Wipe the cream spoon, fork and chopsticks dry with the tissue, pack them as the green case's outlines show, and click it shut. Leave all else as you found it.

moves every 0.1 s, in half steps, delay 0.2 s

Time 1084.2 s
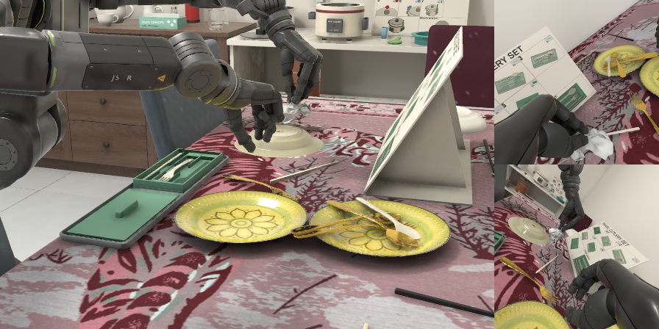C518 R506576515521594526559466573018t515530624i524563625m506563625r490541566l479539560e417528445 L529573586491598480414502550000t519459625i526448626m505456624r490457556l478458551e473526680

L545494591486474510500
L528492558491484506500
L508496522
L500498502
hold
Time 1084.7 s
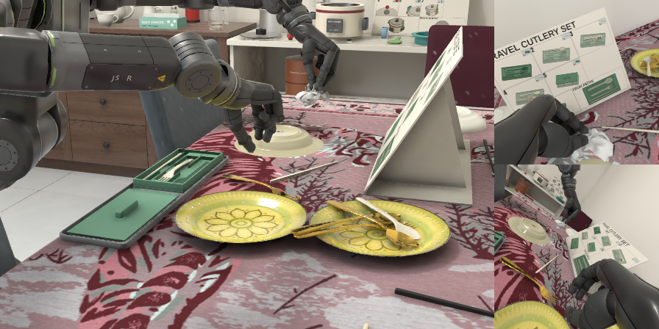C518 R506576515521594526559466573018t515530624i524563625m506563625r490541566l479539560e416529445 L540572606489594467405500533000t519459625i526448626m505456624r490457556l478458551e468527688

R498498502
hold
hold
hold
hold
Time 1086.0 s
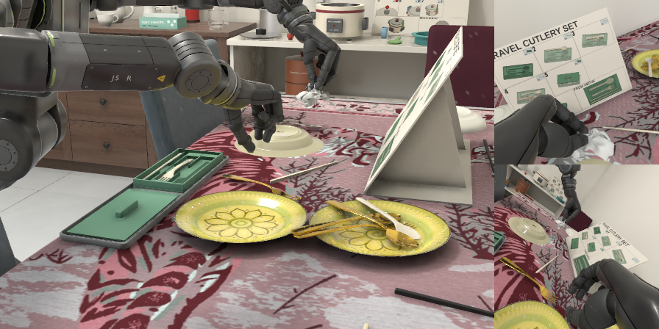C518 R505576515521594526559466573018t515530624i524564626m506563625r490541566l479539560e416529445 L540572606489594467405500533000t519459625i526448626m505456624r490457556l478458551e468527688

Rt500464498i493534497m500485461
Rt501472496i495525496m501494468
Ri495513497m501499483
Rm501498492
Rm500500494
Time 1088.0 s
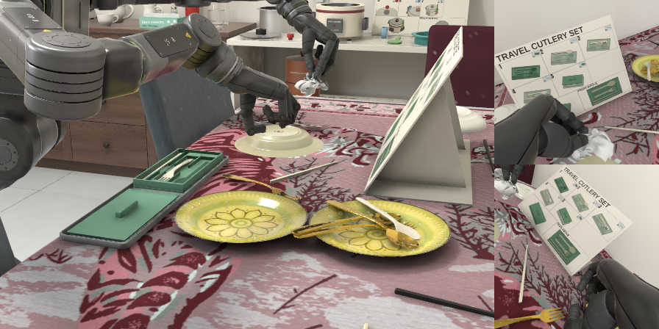C518 R514580539517598506598482511009t518530606i517565608m506543574r490541566l479539560e449539461 L539567610488593464405500533000t519459625i526448626m505456624r490457556l478458551e465526691

R514506545497538508500t500497500i500498500m501500500r500499500l500501500 L496488509498500500500
R515510543497538508500t501500500i500499500m500500501 L497488508498500502500
R515514543496538509500t501505499i501497499m500500499r500500499l500500499 L497488508
R513518539499536508500t500502500i500499500m499500500r499500500l500499500 L497488508
R512524535499536506500t500502499i500498499 L497490508498500500500
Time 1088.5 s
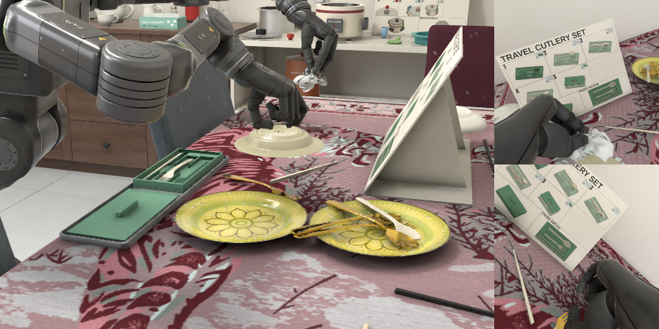C518 R518583550511599499597489477010t518528606i518564608m506543574r490540566l479540560e466544481 L539564612487592463405500533000t519459625i526448626m505456624r490457556l478458551e464526692

R511530530501536506500t500504498i500496498m500500498r500500498l500500499e530518568 L497488506
R511536528501534504500t500501500i500501500m500500501r501500500l500501500 L497490506498500502500
R513540527503534505500 L497488506
R513546527503534505500r500500501l500500501 L497488508
R513546527503534505500t500499501 L497488506498500500500
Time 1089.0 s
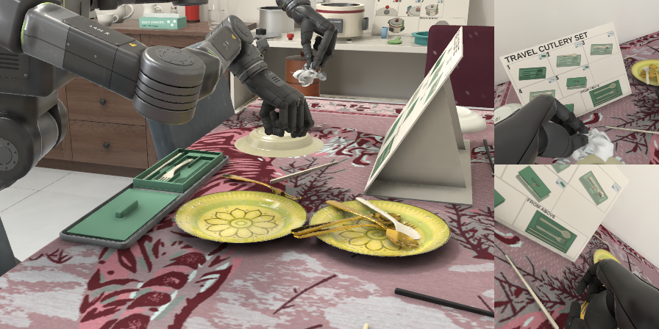C518 R521592559504600498585495447006t518532606i518563607m506543574r491540565l478539559e473550498 L538562614486591461405500533000t519459625i526448626m505456624r490457556l478458551e463525693

R512548526503534505500 L497488506
R513548527504534503500 L497488506498500500500
R509536520502526502500 L497490504
R503516509502514500500
hold
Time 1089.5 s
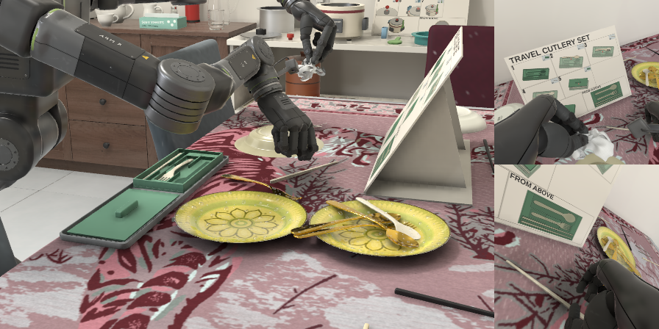C518 R525604566500600499566500425007t518531606i518564607m506543575r490540566l478539560e474558514 L538560616486591460405500533000t519459625i526448626m505456624r490457556l478458551e462525695

hold
hold
hold
hold
hold
R500498498
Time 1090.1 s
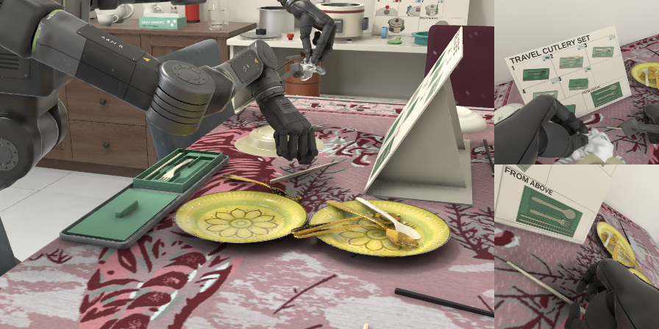C518 R525605566500600500564500423007t518531606i518564607m506543575r490540566l478539560e474558514 L538560616486591460405500533000t519459625i526448626m505456624r490457556l478458551e462525694

hold
R498498498
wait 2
R498510498
R498522498e498502502
R498526500
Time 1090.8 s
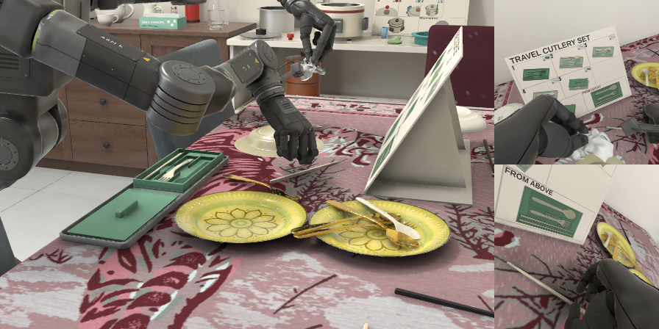C518 R525605566500600500564500423007t518531606i518564607m506543575r490540566l478539560e474558514 L538560616486591460405500533000t519459625i526448626m505456624r490457556l478458551e462525694

R498522500
R496518499
R498512498
R498506498
hold
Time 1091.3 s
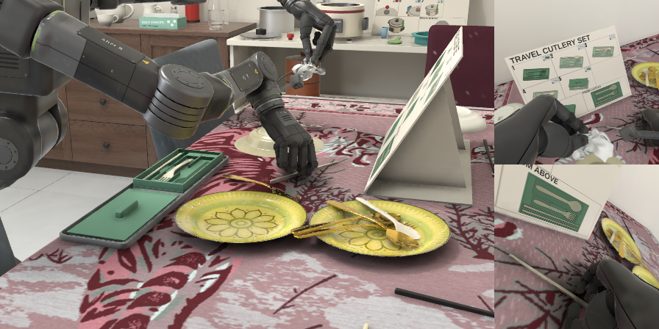C518 R525611566500600500564500423007t518531606i518564607m506543575r490540566l478539560e473560515 L538560616486591460405500533000t519459625i526448626m505456624r490457556l478458551e462525694

hold
Rt500503500i500498500
Rt500505500i500496500
Ri500495500
Ri500495500
Ri501495500
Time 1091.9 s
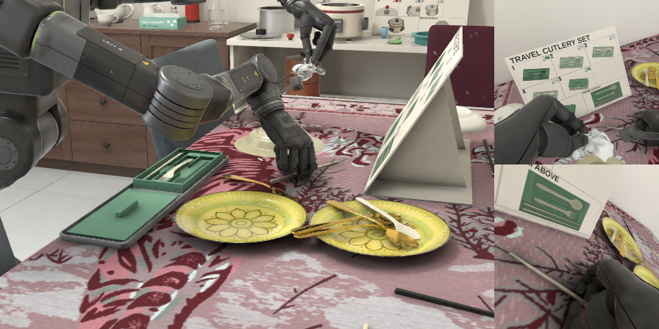C518 R525612566500600500564500423002t518535606i518561608m506543574r490540566l478539560e473560515 L538560616486591460405500533000t519459625i526448626m505456624r490457556l478458551e462525694

Rt500501500i501495500
Rt500501500i501495500
Rt500502500i500495500
Rt500498500i499500500
Rt500501498i500499498m500500499l501500499
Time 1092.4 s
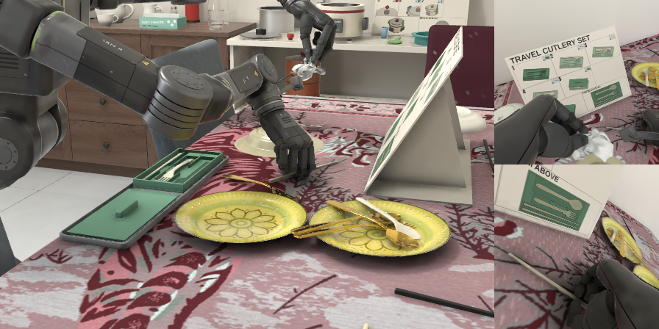C518 R525612566500600500564500423000t517537607i519554608m506543574r490540566l478539560e473560515 L538560616486591460405500533000t519459625i526448626m505456624r490457556l478458551e462525694

Rt501503498i501497498m500500497r500500497l501500497
hold
Rm500500497r500500497
Rt500503499i500497499m500500497r500500497l500500498
Rm500500497l501500498
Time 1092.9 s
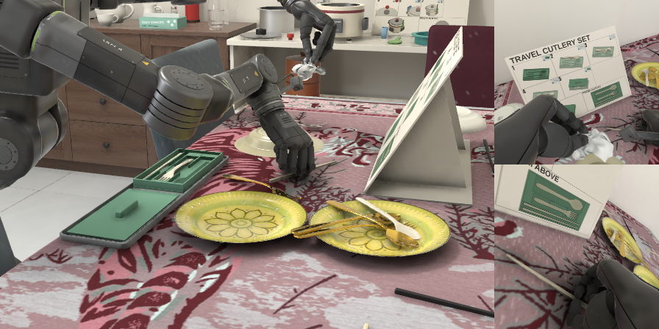C518 R525612566500600500564500423000t518537606i519554607m506543571r490540563l479539557e473560515 L538560616486591460405500533000t519459625i526448626m505456624r490457556l478458551e462525694

Ri500496498m500500497r500500497l501501498
R498494498m500500497l500501498
R498488498
R498480498m500500497r500501498l500501498
R498474500
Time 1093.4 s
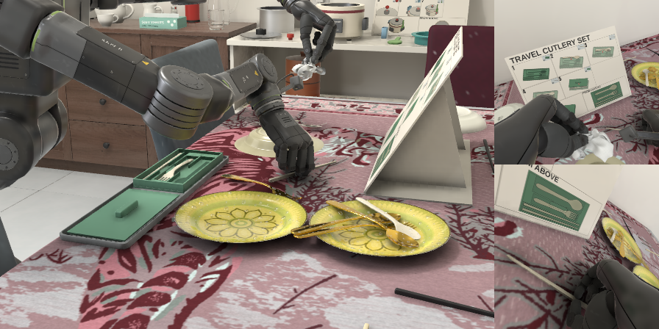C518 R525611566500600500564500424000t518537606i519553608m506543567r490540559l479540554e473560514 L538560616486591460405500533000t519459625i526448626m505456624r490457556l478458551e462525694

R498466500
R498458500m500501499r499501499e513476498
R498458498500498500500e515466495
R496462497e513468494
R490470500500490500500e510470488
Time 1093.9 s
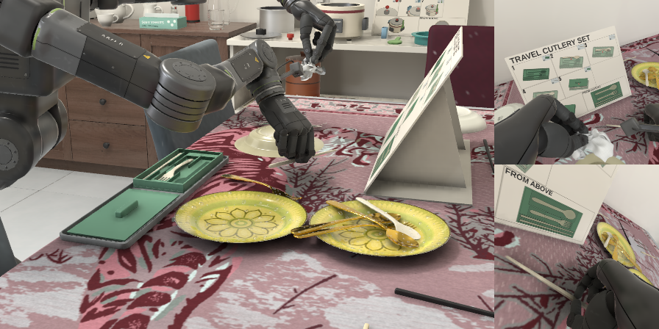C518 R525602566500600500565500424000t518537606i519553608m506544564r490541558l479541552e475555513 L538560616486591460405500533000t519459625i526448626m505456624r490457556l478458551e462525694

R484476501500476500500e509466475
R477480502500466500500e504466464
R473482501500462502500
R469486503500462502500
R465490504500460500500
